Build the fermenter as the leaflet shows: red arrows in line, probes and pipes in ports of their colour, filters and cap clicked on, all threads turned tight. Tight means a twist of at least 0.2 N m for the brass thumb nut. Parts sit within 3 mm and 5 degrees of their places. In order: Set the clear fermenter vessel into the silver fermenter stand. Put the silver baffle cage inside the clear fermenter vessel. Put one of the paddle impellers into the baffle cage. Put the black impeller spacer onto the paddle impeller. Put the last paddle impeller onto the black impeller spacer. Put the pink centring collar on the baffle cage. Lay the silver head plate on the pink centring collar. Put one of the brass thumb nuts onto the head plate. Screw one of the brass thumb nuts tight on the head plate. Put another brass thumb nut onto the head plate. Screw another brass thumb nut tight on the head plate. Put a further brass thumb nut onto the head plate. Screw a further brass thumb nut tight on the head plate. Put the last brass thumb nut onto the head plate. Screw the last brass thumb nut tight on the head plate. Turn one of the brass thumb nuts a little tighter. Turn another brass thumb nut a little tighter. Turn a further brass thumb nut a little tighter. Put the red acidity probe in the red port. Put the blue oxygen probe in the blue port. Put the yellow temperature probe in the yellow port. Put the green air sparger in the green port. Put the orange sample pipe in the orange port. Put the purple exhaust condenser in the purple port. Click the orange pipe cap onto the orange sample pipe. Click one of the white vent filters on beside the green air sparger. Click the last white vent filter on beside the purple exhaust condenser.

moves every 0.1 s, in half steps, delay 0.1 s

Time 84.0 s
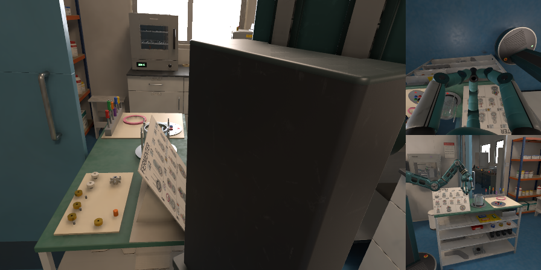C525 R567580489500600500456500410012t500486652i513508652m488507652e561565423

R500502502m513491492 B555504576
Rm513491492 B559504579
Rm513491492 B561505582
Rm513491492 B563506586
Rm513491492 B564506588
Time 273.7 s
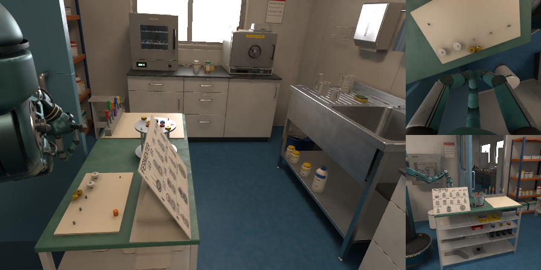C525 R386617446500600500430500428000t500492653i507504653m493504653e404578378

hold
hold
hold
hold
Ri494497497
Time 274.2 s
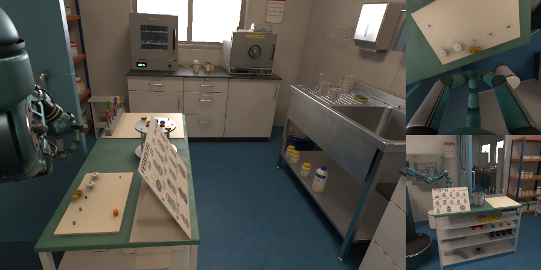C525 R387617446500600500430500429000t500492653i507504653m493504653e404578378

Rm506497497
hold
R502500501500498500500t500504498m505497497
R502502501500492500500t500498499i500500498m500500498
R504510500500486500500t500488500i510506499m490506499
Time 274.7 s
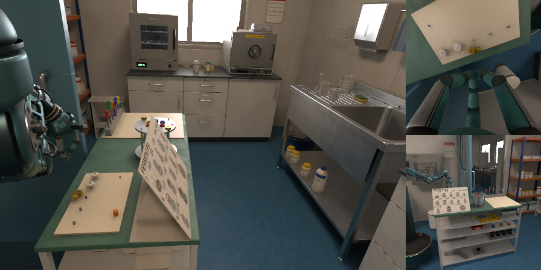C525 R387616446500600501431500428000t500492653i507504653m493504653e404579378

R506528501500478500500t500483500i515509500m485509500
R508546501500470500500t500485500i514508500
R510554502500466500500
R510556502500464500500m496502500
R510554502500464500500t500500501m499501500
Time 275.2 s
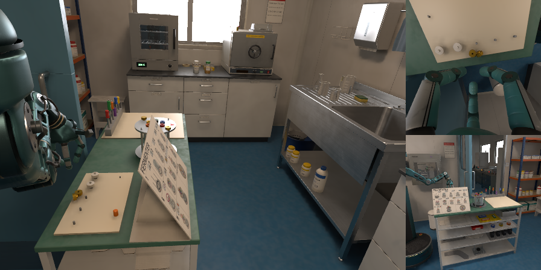C525 R388624447500600500447500415032t500475652i521512652m479512653e408584375

R511556500500464500500t500501500
R510556502499464502500
R508556501501468503500
R506550501502478501500
R504542500500488500500
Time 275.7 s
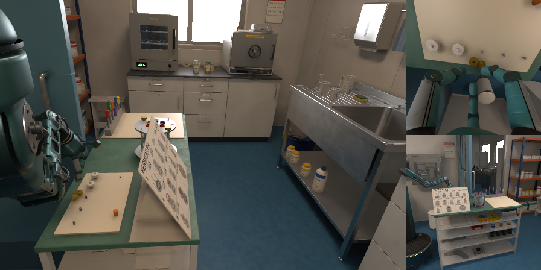C525 R390639447500600500476500403034t500475652i522513652m478513653e413591371

R503526499
hold
R500500500502500501500
hold
hold
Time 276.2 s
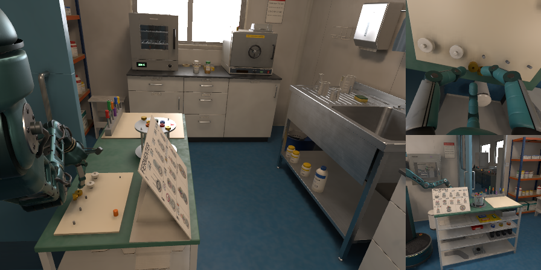C525 R391644447500600500481500402034t500475652i522513652m478513653e414593370

R500516500
R500532500
R500540500
R500536500
R500534500
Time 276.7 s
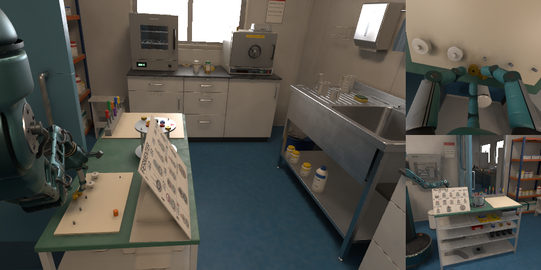C525 R391651447500600500481500402034t500475652i522513652m478513653e414593370

R501530498
R500520500
hold
hold
hold
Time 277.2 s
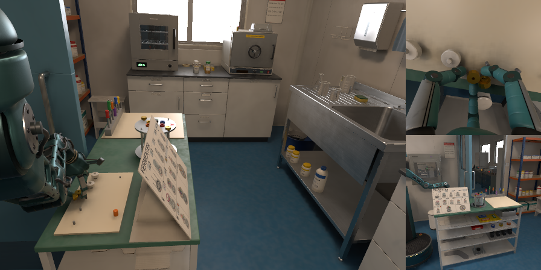C525 R391656447500600500481500402034t500475652i522513652m478513653e414593370

hold
Rt500502500i498499500m503498500
Rt500505500i496498500m505497500
hold
Rt500505500i496498500m505497499
Rt500505500i496498500m505497499
Rt500500501i496498500m501499500
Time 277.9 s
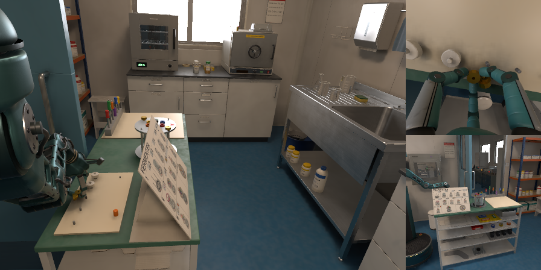C525 R391656447500600500481500402023t500481653i518510653m483510653e414593370

Rt500502499i497498499m504498499
Rt500506497i492496496m509495496
Rt500510495i489493494m513492493
Rt500508496i491495495m510494494
R500496500t500507497
R500480500
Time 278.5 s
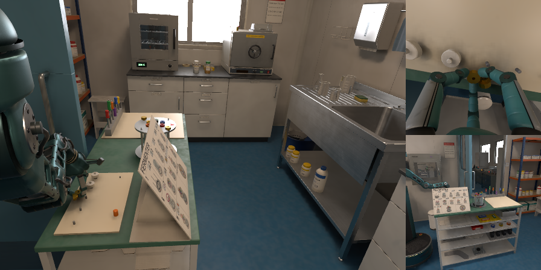C525 R391656447500600500481500402021t500482652i517510652m484509652e414593370

R500458500m510494495
R500436500
R502420501500502500500
R508406506500508500500t500508497i491495496m511493495
R517396512498516499500t500509496i489494495m512493494
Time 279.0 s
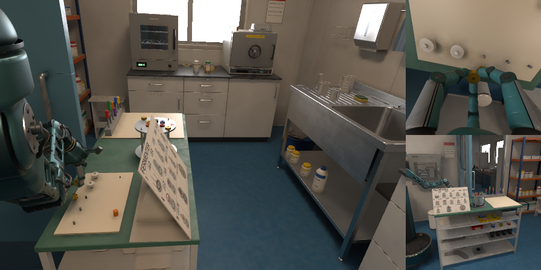C525 R391639448500600501479501402021t500482652i517510652m484509652e414592370

R521392516498522499500t500510496i488493494m514492493
R521392516498522499500
R522392514500522500500
R522392514500522500500
R522394514498522499500
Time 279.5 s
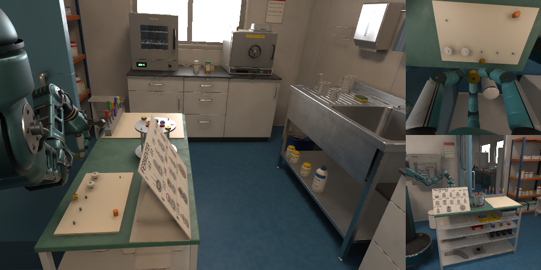C525 R397612451500600501460500408021t500482652i517510652m484509652e413582379

R521392516498522499500
R520396513498522499500
R520402513500520500500
R518422510500516500500
R514444508500514500500
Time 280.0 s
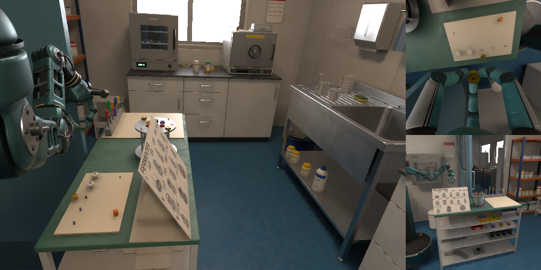C525 R402588455500600500446500416021t500482652i517510652m484509652e411569387

R507472503
hold
R500500500
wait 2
B501500495
B504500486
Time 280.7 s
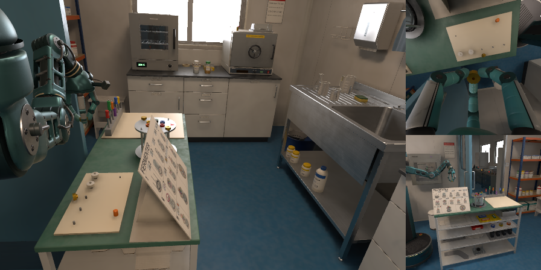C525 R403583455500600500442500419021t500482652i517510652m484509652e412563390

B507500474
R506500502 B509500462
B511499452
B514499443
R503498499 B516499435
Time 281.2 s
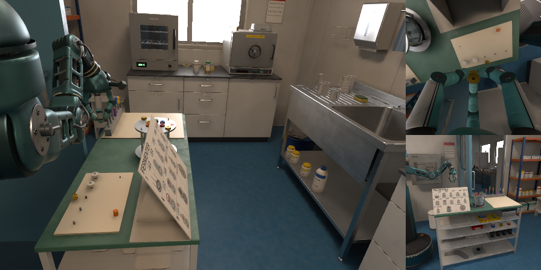C525 R422583460500600500434500425021t500482652i517510652m484509652e426563394

B518499426
R504500499500502500500 B520498419
B521498413
B522498409
B523497407
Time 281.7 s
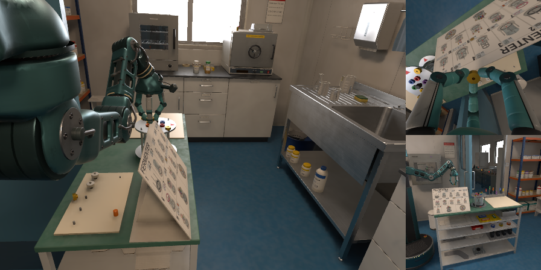C525 R470583461500600500417500445021t500482652i517510652m484509652e458563397

Rt500510495i488494494m514491493 B524497405
Ri488494494m514491493 B523497406
Ri488494494m514491493 B522497409
Ri487494494m514491492 B522497413
Ri487494494m514491492 B521497418
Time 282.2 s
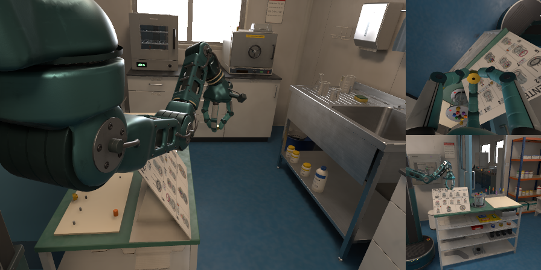C525 R521583449500600500405500470020t500482652i517510652m484509652e488563392

Ri487494494m514491492 B520498424
Ri487495494m514491493 B518498432
R498498501i487495494m514491493 B516498440
R496498502i487495494m514491493 B513498448
Ri487495494m514491492 B511498459
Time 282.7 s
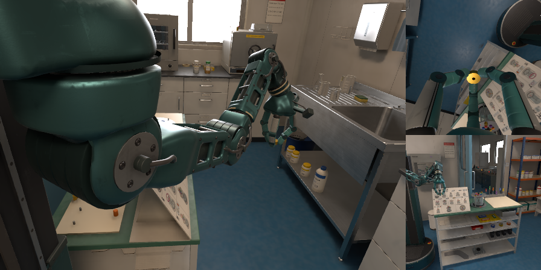C525 R563583426500600500400500495020t500482652i517510652m484509652e517563379

Ri487495494m514491492 B508499470
Ri487495494m514491492 B506499480
R497500502i487495494m514491492 B503499490
R495500503499498498500i487495494m514491492 B502499499
Ri487495494m513491493 B504499507
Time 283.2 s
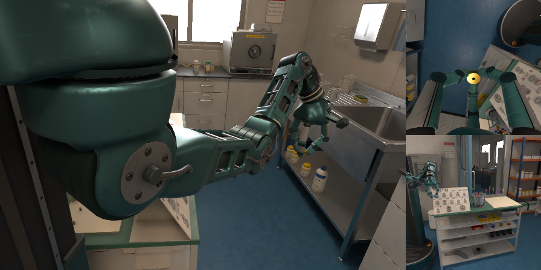C525 R578583414500600500400500506020t500482652i517510652m484509652e527563372

Ri487495494m513491493 B509499512
Ri487495494m514491492 B514499518
Ri487495494m514491492 B518499524
Ri487495494m514491492 B522500531
R501500502i487495494m513491493 B527500536
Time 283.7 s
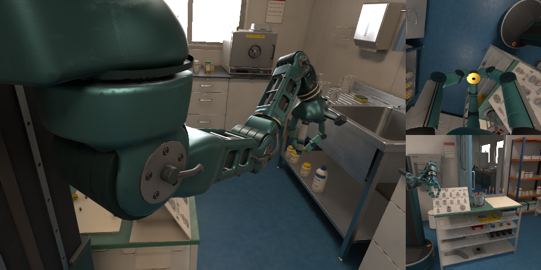C525 R578583419501600500400501500020t500482652i517510652m484509652e530563375

Ri487495494m513491493 B531500541
Ri487495494m514491492 B535501547
Ri487495494m514491492 B538501554
Ri487495494m514491492 B543502558
R500500500i487495494m513491492 B546502562
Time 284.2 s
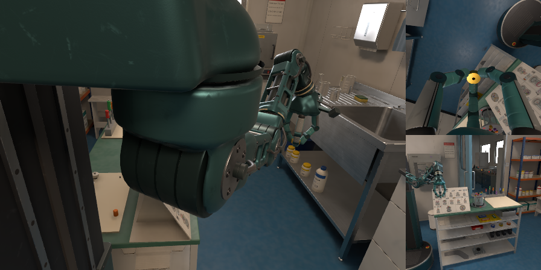C525 R578583433501600500401501485020t500482652i517510652m484509652e537563383

Ri487495494m513491492 B550503567
Ri487495494m513491492 B553503570
Ri487495494m514491493 B557504574
Ri487495494m514491493 B559505578
Ri487495494m513491493 B562505581
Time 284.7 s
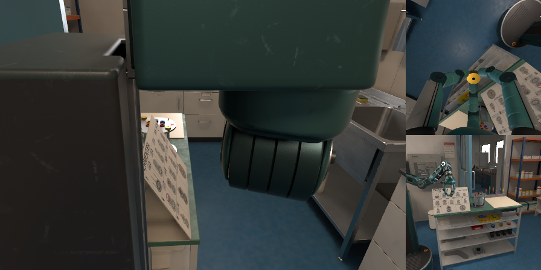C525 R574583453501600500406501466020t500482652i517510652m484509652e544563394

Ri487495494m514490492 B564506581
R498500502i487495494m514490492 B567506583
Ri487495494m514490492 B568506585
Ri487496494m514490492 B570507586
Ri487496494m514490492 B571507588
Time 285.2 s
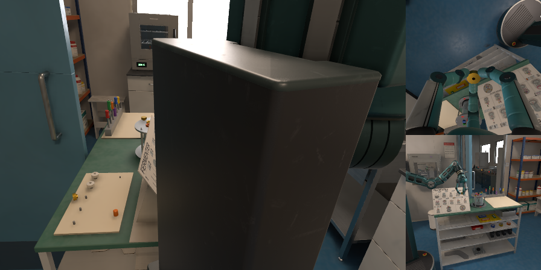C525 R561583478501600500420501440020t500482652i517510652m484509652e550563414

Ri487496494m514490492 B573507588
Ri487496494m514490492 B574507587
Ri487496494m514490492 B575507590
Ri487496494m514490492 B575507590
Ri487496494m514490492 B574507590
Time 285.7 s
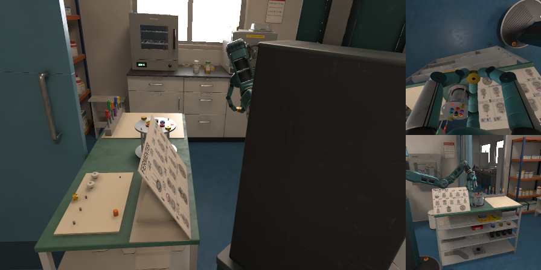C525 R540583502500600500443500418020t500482652i517510652m484509652e549563436

Ri487496494m514490492 B574507590
Ri487496494m514490492 B574507589
Ri487496494m514490492 B574507588
Ri487496494m514490492 B572507587
Ri487496494m514490492 B571507585
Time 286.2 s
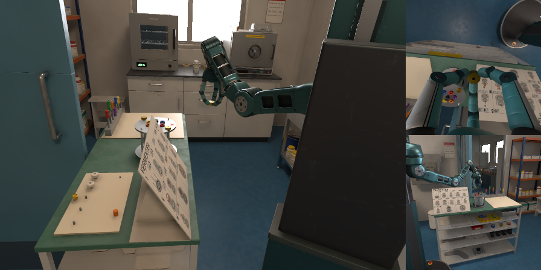C525 R512583517500600500473500404020t500482652i517510652m484509652e542563459

Ri487496494m514490492 B569507583
Ri487496494m514490492 B568506581
Rt499509496i487496495m514490492 B566506578
Rt499509496i488496495m514490492 B564505575
Rt499509496i488496495m514490492 B561505572
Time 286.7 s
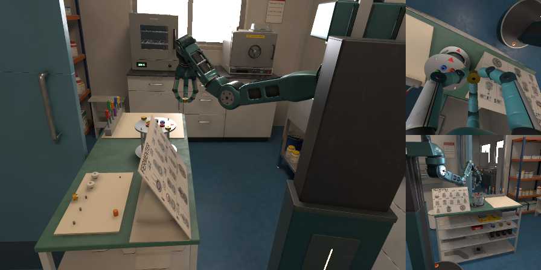C525 R480583523500600500507500400020t500482652i517510652m484509652e526563479

R500500500t499509496i487496494m514490492 B558505567
Rt499509496i487496494m514490492 B555504564
Rt499509496i487496494m514490492 B552504559
Rt499509496i487496494m514490492 B549503555
Rt499509496i488496495m514490492 B546503551
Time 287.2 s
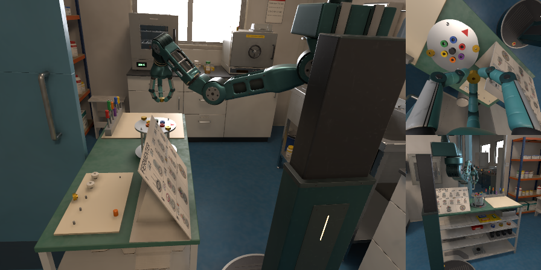C525 R457583520500600500529500404020t500482652i517510652m484509652e515563487

Rt499509496i488496495m514490492 B542502546
Rt499509496i488496495m514490492 B538502542
R500498500t499509496i487496495m514490492 B534501536
Rt499509496i487496495m514490492 B531501532
Rt499509496i487496494m514490492 B526501527
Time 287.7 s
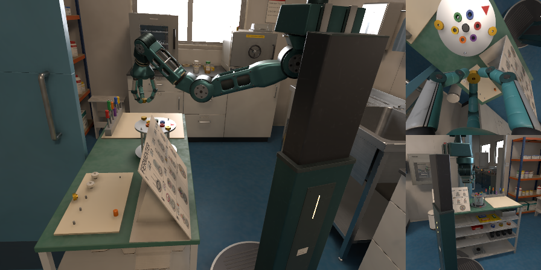C525 R439583515500600501547500412021t500482652i517510652m484509652e501563493

R502500500498500500500t499509496i487496494m514490492 B522501522
Rt499509496i487496494m514490492 B518500517
R502498500t499509496i488496494m514490492 B514500513
R502498500t499509496i488497494m514490492 B509500509
Rt499509496i488497494m514490492 B504500506
